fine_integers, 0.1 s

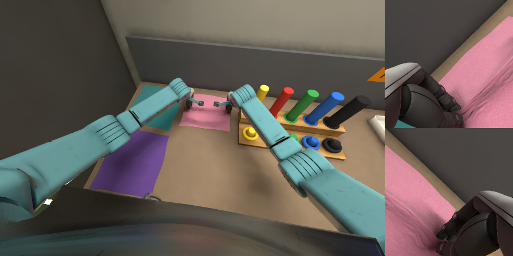R 607 -95 848, 0 0 -100, 100 -3 0, 0, tips 14 36 124, 21 49 125, 4 51 124. L 613 100 840, 0 0 -100, -100 3 0, 0, tips 15 -36 125, 21 -49 125, 5 -47 126. Base. Head 9 57. Camera 117 10 1413, 53 8 -84, 15 -99 0
60670,-9504,84754,-22528,-21872,-53,0,1392,3643,12351,2147,4938,12528,447,5122,12438,61290,10047,83990,-21870,22530,5,0,1546,-3619,12479,2081,-4946,12536,455,-4689,12572,0,0,0,1492,10008

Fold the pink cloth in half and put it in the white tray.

60683,-9494,85570,-22523,-21873,-56,0,1583,4260,12174,2029,4261,12240,448,5140,12391,61200,10024,85096,-21866,22544,10,47,1646,-4855,12094,2014,-4300,12309,476,-4305,12375,-2,-8,0,1465,10010
